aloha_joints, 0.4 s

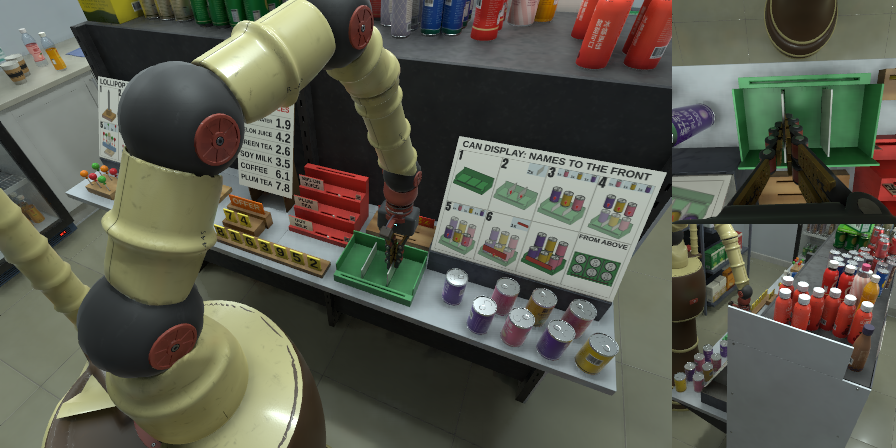R joints -5 35 36 85 -2 27 -12, 583 49 925, -5 -2 -100, -33 94 0, 2. Torso joints 412. Base. Camera 39 -335 1702, 48 54 -69, 70 -71 -6
[-0.094, 0.608, 0.621, 1.480, -0.031, 0.479, -0.212, 0.01, 0.412, 0.000, 0.000, 0.000]

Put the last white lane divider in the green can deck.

[-0.088, 0.590, 0.652, 1.507, -0.008, 0.383, -0.239, 0.00, 0.412, 0.000, 0.000, 0.000]
